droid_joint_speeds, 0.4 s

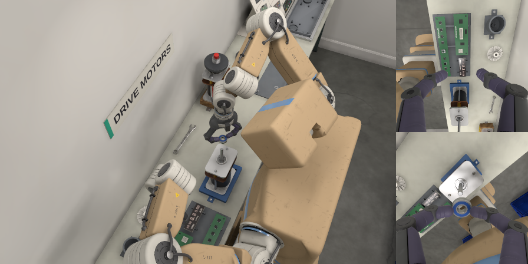R joints 137 13 -99 120 -67 39 -23, 272 -104 310, 0 0 -100, -70 -72 0, 23, tips 0 -20 130, 0 19 131. L joints 144 31 -112 126 -69 40 5, 296 218 316, 0 0 -100, 100 1 0, 46, tips 0 31 146, 0 -31 146. Torso joints 488. Base. Camera 4 537 1388, 28 -49 -83, -89 -45 -4

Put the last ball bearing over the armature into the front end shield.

[-0.15, -0.08, -0.05, 0.03, 0.05, -0.20, 0.07, 0.93, 0.000, 0.000, 0.000, 0.000, 0.000, 0.000, 0.00, 0.00, 0.00, 0.00, 0.00, 0.00, 0.00, 0.63, 0.000, 0.000, 0.000, 0.000, 0.000, 0.000, 0.000, 0.000, 0.000, 0.000]
